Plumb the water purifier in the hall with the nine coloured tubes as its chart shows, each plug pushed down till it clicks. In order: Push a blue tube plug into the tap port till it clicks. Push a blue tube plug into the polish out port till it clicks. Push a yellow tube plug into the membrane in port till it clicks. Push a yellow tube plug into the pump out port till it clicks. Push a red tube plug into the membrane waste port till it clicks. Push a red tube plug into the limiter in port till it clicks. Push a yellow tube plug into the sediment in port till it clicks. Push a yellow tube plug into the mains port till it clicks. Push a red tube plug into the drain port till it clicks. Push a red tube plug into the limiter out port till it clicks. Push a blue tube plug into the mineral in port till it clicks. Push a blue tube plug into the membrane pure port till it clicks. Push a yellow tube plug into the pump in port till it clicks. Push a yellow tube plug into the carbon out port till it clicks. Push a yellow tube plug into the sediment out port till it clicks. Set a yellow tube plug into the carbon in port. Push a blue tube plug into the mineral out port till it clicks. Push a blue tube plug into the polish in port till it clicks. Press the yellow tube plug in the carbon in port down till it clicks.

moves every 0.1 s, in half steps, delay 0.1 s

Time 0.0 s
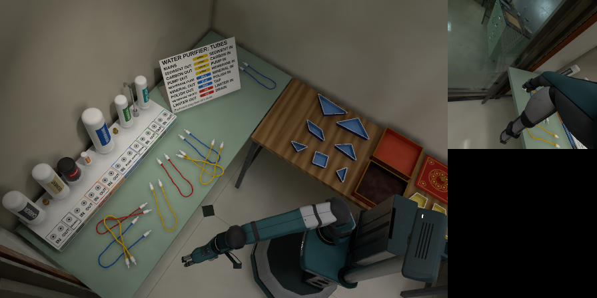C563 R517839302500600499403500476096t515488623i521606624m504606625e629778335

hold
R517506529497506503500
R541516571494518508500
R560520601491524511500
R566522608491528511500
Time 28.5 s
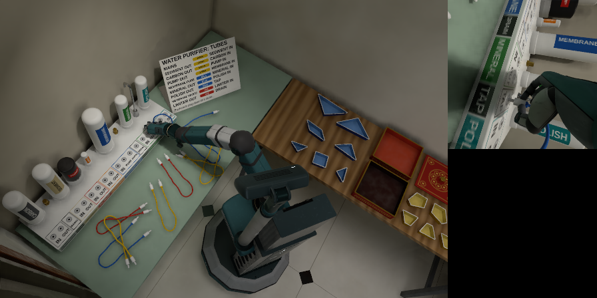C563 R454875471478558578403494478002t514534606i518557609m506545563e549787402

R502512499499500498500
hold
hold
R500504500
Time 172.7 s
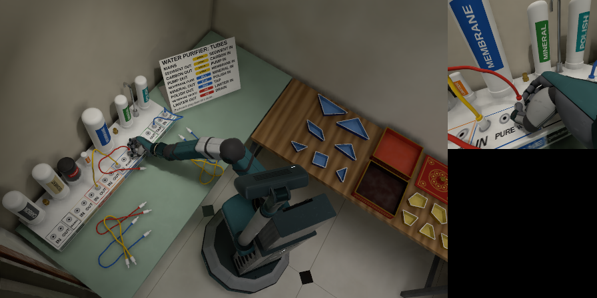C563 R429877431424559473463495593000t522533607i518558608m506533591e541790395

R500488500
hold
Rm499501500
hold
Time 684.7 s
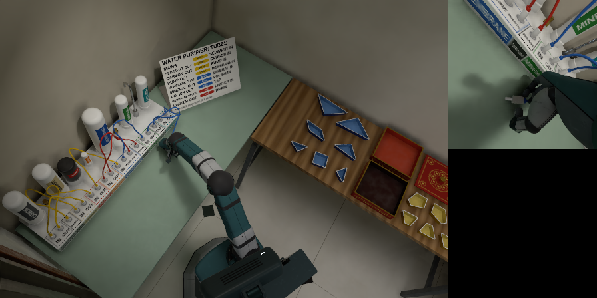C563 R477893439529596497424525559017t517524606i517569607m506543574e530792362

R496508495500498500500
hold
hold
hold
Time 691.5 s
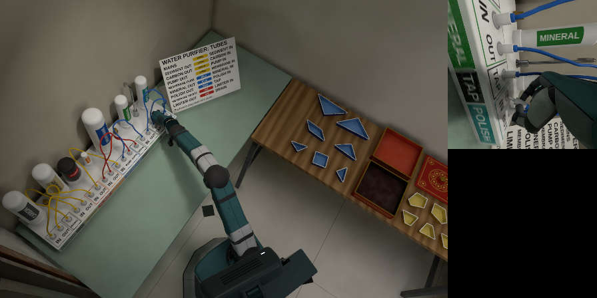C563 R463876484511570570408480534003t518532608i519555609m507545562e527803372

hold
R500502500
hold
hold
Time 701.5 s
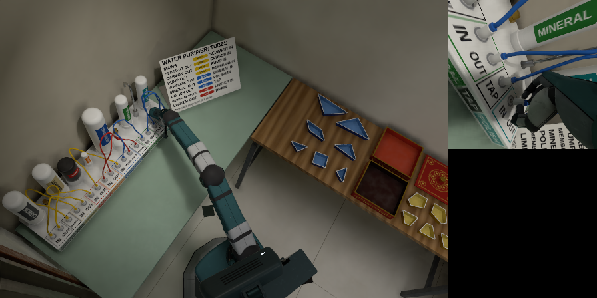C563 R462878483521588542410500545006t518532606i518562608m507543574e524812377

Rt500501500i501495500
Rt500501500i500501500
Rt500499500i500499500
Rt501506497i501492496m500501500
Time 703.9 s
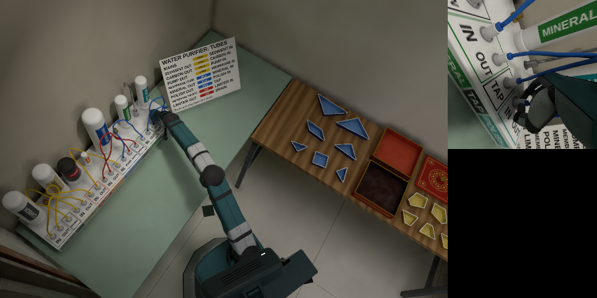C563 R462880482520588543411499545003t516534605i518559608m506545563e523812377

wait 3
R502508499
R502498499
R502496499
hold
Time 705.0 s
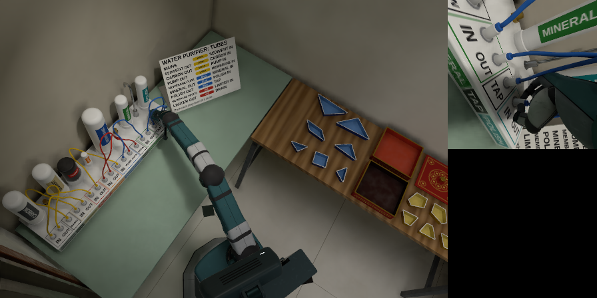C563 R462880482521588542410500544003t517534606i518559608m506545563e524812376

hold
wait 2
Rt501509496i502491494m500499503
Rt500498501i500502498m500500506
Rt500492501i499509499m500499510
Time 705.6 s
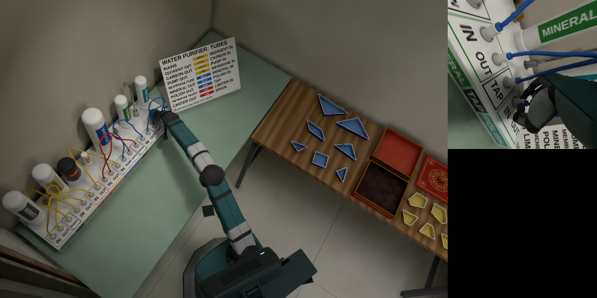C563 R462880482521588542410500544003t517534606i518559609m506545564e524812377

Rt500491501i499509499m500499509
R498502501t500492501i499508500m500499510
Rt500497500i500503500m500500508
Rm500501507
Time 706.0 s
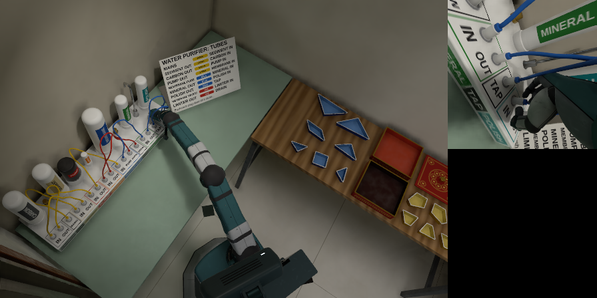C563 R462879482521588543410500544015t517526607i517568607m506543571e524811376

Ri500499500m499502506
R499506502
hold
hold
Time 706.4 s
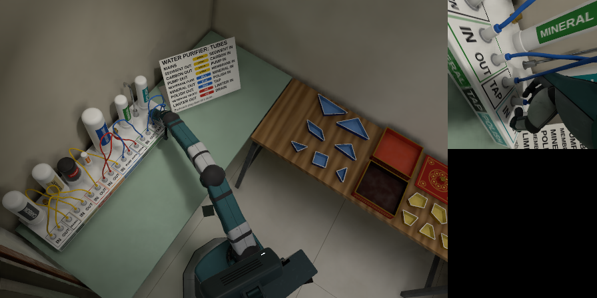C563 R462879482521588543410499544016t517525606i517569607m506543574e524811376

hold
hold
R498496499
R495484495
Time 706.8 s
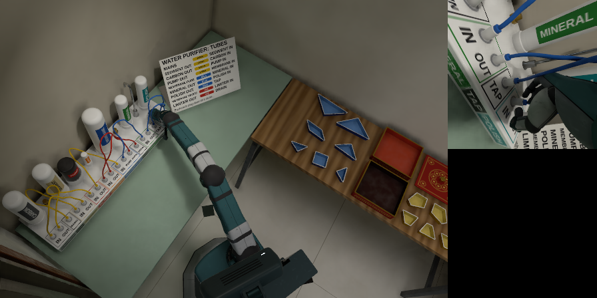C563 R462879481521588543410499544016t517525606i517568607m506543574e524811376

R493470491499498498500m500502504
R495456489
R504450484
R519454478
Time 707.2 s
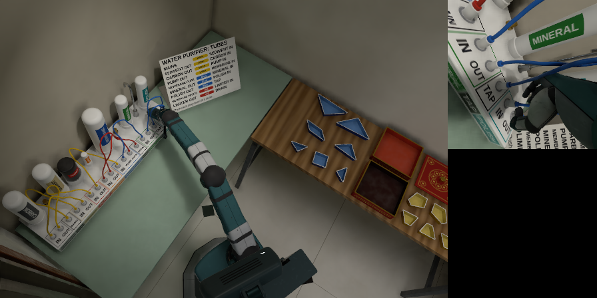C563 R461872479521588543410500543016t517526606i517569607m506545579e524808374

R539468470500504500500m500499499
R558480465498506501500m500499497
R571488457498506501500
R578492453500506500500
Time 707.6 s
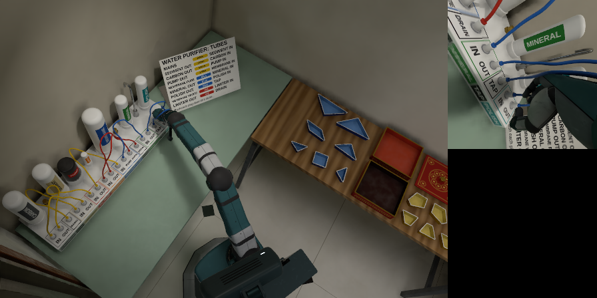C563 R471866473521588542411500546016t517526606i517568607m506544577e530797368

R579492448500508500500m500500498
R573492450498508501500
R546494470
R518498491
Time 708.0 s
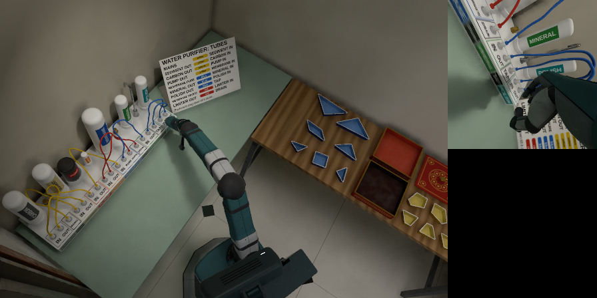C563 R486864462523588541414499550016t517526606i517568607m506544575e539785357

hold
hold
hold
hold
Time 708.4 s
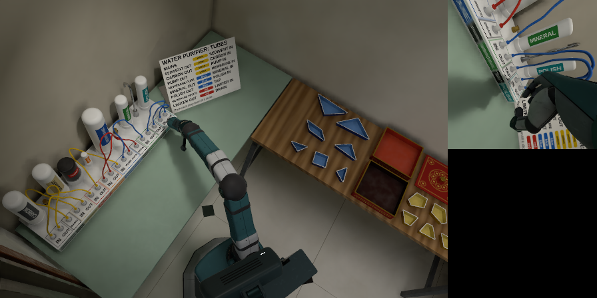C563 R487864461523588541414500550016t517526606i517568607m506544574e540784356

R526496474501504502500
R552492448499508504500
R555484432500508506500
R542482430500508506500
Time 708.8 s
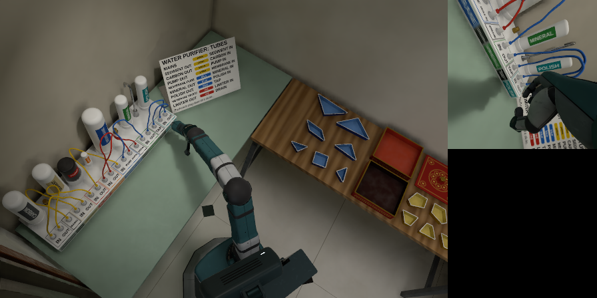C563 R494863454523589540416497553016t517526606i517568607m506544574e543780351

R530476425501508510500
R524466418501506512500
R515462415501504512500
R503460416501502512500
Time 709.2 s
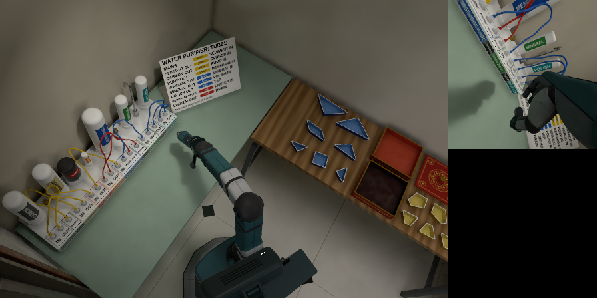C563 R499857438517590541418490557016t517526606i517568607m506544574e551772335

R490460422501500512500
R480460424499496513500
R475460426499494511500
R474458424499492511500
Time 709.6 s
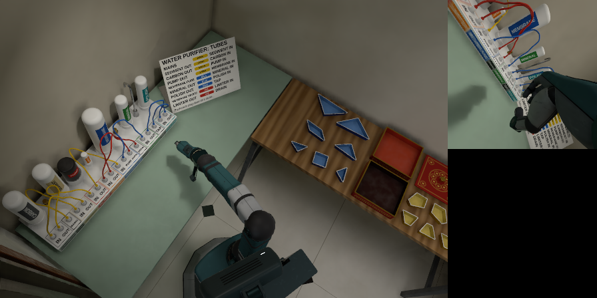C563 R497849421509590542419482556016t517526606i517568607m506544574e559769319

R472456423499492511500
R473458429501490510500
R480474454
hold
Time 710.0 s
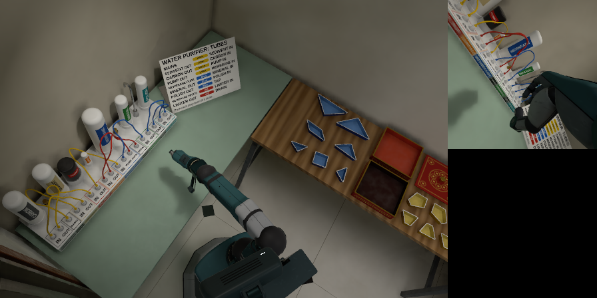C563 R492840406500590544417475551016t517526606i517568607m506544574e568769307

hold
R496500499498500501500
hold
hold
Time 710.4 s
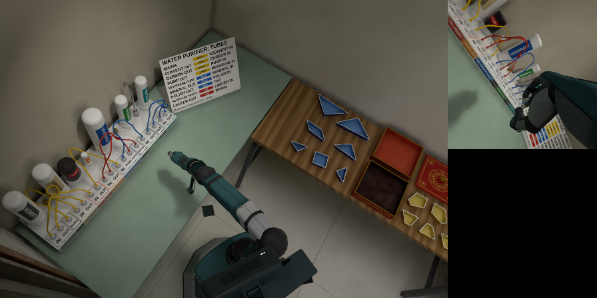C563 R491839405499590543417475551016t517526606i517568607m506544574e569769305

hold
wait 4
R477516465492500509500
R455532430484498517500
R443538417481498522500
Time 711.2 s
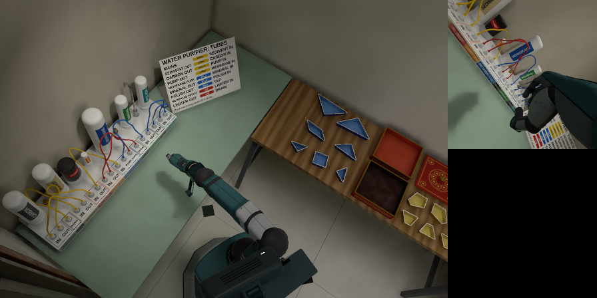C563 R487842400495592539418474551016t517526606i517568607m506544574e569769305

R438540420479498523500
R432542424479496521500
R429542427478496519500
R423544426476496517500
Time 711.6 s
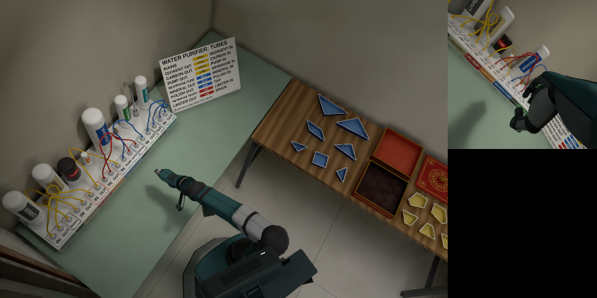C563 R474850384481595526422469554016t517526606i517568607m506544574e570769307

R418546426476496517500
R411546430475496515500
R407544437475496515500
R404542457477500513500
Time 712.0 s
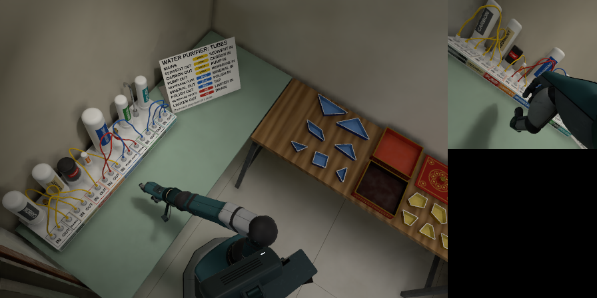C563 R454861369468595507424470558016t517526606i517568607m506544574e557769316

R403540480481502512500
R397536504484504509500
R400530520488506508500
R434518517
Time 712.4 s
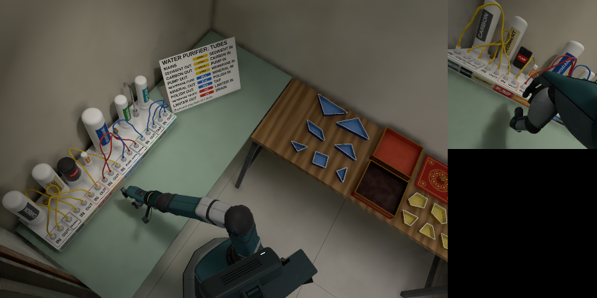C563 R436868368463593497427473563016t517525606i517568607m506544574e543772323

R473506506
hold
R500498500
hold
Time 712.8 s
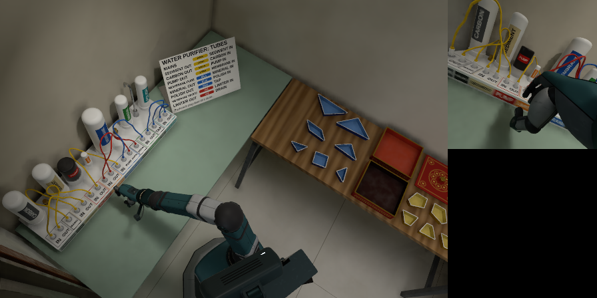C563 R430869369462592496428473564016t517525606i517568607m506544574e535774326

hold
hold
hold
R484498511495504497500t500501500i500499500
R467498522490506495500
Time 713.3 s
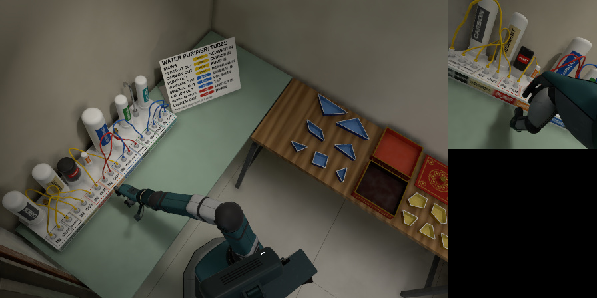C563 R430869369462592496428473564016t517526606i517568607m506544574e535774326

R460500526490506495500
R462498526490506495500
R463498525490506495500
R463500525490506495500
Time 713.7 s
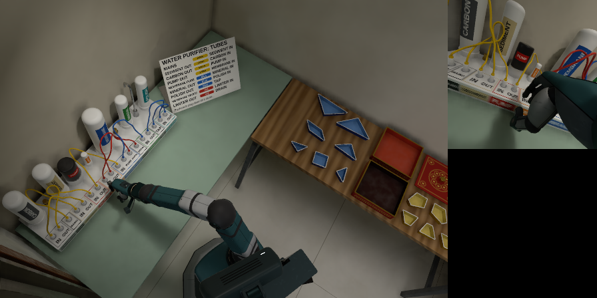C563 R421869375466593490430482569015t517526606i517568607m506544574e529777330

R465500524492506494500
R467498524493506496500
R469498523493506496500
R469500523493506496500
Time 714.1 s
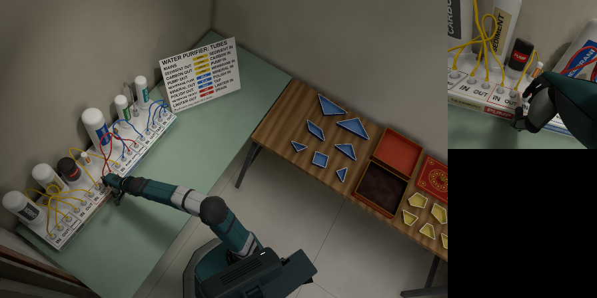C563 R413869380469594485433490574015t517526606i517568607m506544574e521782334

R469500521493506496500
R469500521492506494500
R471502521492506494500
R471504521493506496500
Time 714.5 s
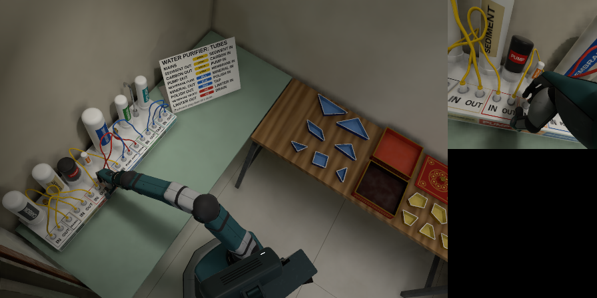C563 R407869384472594481436497577015t517526606i517568607m506544574e516786337

R474508518496504499500
R477514513498502501500
R482520509
R485524506500500500500
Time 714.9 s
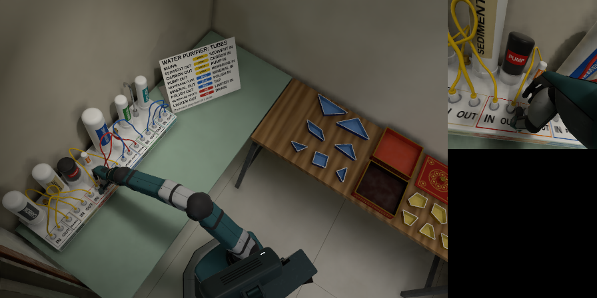C563 R402871387473594479438500578015t517526606i517568607m506544574e511791340

R490524503
R493524498
R495522495
R494520493500498500500
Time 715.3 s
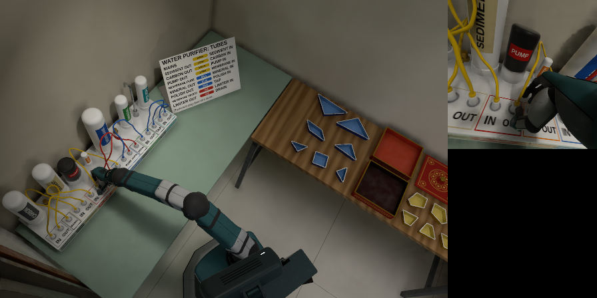C563 R400877387473594478438500578015t517526606i517568607m506544574e508795341

R496518493
R496518493
R496512495
hold
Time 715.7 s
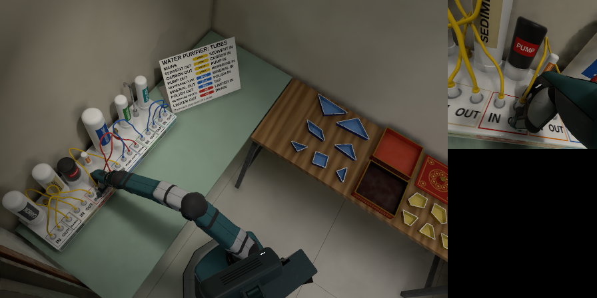C563 R399880386474594478437500578015t517526606i517568607m506544574e506796341

hold
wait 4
Rt500504500i500495500
hold
Rt500504500
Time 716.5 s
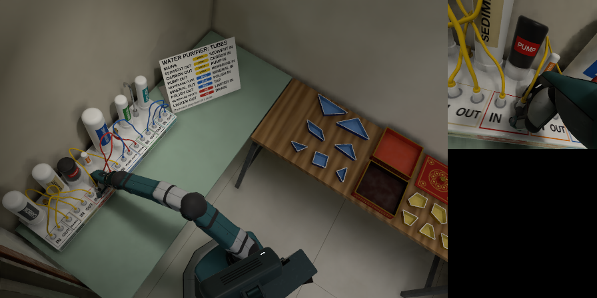C563 R399881386474594478437500578012t517528606i517566608m506544574e506796341

Ri500495500
Rt500502500i500495500
Rt500502500i500495500
Rt500503500i500495500
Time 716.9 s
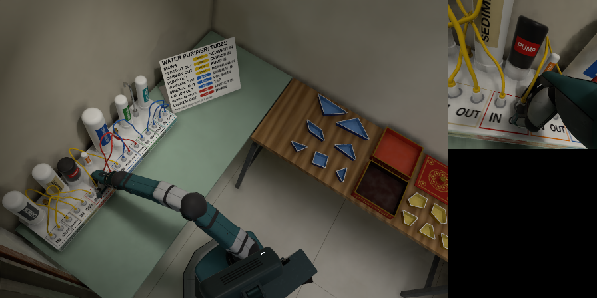C563 R399881386474594478437500578005t517532607i518560608m506544574e506796341

Rt500499500i500499500
Rt501505497i501494496m500500498
Rt502511493i503489492m500500497
Rt502516491i503485490m500500497
Rm500500497
Rt501516492i501484491m500500497
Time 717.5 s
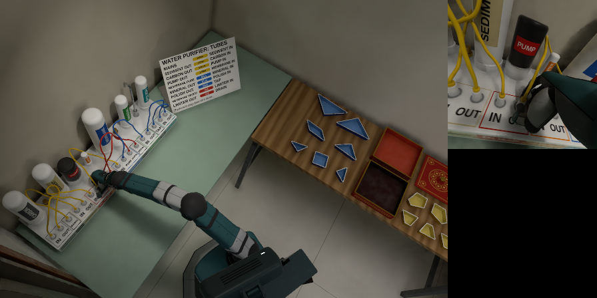C563 R399881386474594478437501578003t518533606i520559608m506544571e506797341

Rm500500497
Ri502483490m500500497
Rm500500497
hold
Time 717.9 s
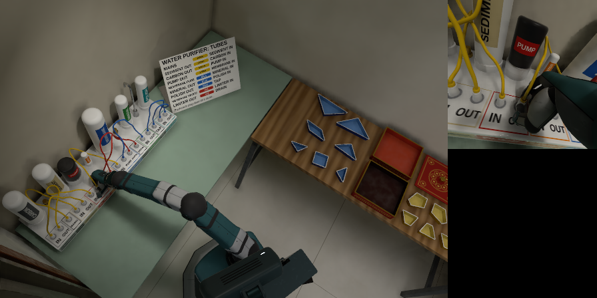C563 R399880386473594478437500578003t517533606i519558608m506544567e506796341

R502502499m500500497
R502506499t502512493i503487492m500500497
R502512499500500500500t502508496i502491495
R501516498t502509495i502490494m500501498
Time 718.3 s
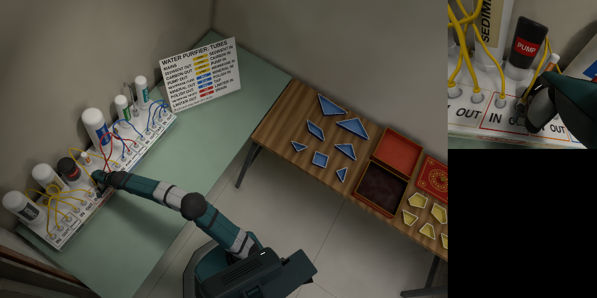C563 R399881386473594478437500578003t517533606i518558608m506544564e506796341

R501518498t501511495i502488493
R502518499t501512494i503486492
R502518499t501514493i503485491
Rt501516492i504484490
